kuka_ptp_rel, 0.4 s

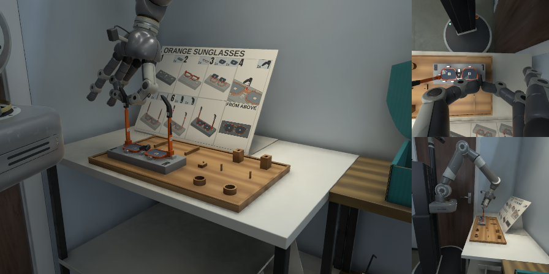R joints 3 21 -6 114 -13 78 -106, 451 -25 143, -31 15 -94, 34 94 4, 2, tips 0 -13 157, 30 99 175, 0 12 159, -30 95 176. Torso joints 734. Camera -272 -459 305, 91 29 -29, 31 -95 1

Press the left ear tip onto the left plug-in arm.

PTP_REL {A1 0.06, A2 0.70, A3 0.07, A4 -0.01, A5 0.39, A6 -0.82, A7 0.17}
GRIP(0.0)
